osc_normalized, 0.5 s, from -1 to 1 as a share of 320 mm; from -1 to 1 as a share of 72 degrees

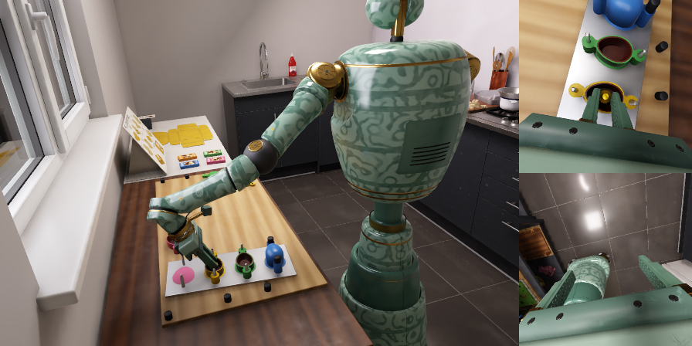R 434 -279 104, 0 0 -100, 0 -100 0, 110. L -121 647 53, -5 -50 -86, -100 9 1, 20. Base. Camera -986 705 695, 89 -22 -40, -27 -96 -6

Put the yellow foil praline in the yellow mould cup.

[0.000, 0.000, 0.000, 0.000, 0.000, 0.000, -1.00, -0.002, 0.000, -0.016, 0.000, 0.000, 0.000, 0.66, 0.000, 0.000, 0.000]
